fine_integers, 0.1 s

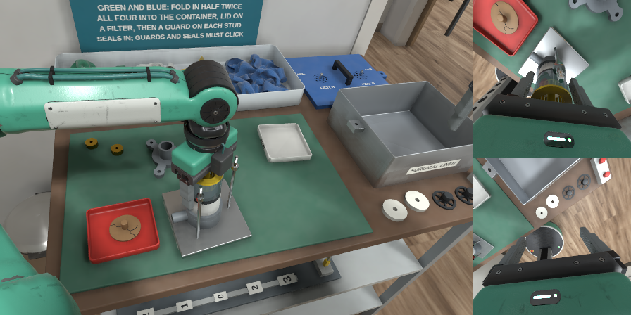R 571 -220 259, 0 0 -100, 0 -100 0, 110. L 464 244 99, 0 -1 -100, 87 -50 0, 73. Base. Camera 77 190 591, 70 1 -72, 13 -98 12
57057,-22043,25948,31405,-12,-35,11000,46366,24365,9890,27100,15702,-172,7255,0,0,0

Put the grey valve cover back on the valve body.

57064,-22042,25937,31408,-11,-19,11000,46326,24382,10153,27092,15702,-169,7255,0,20,0
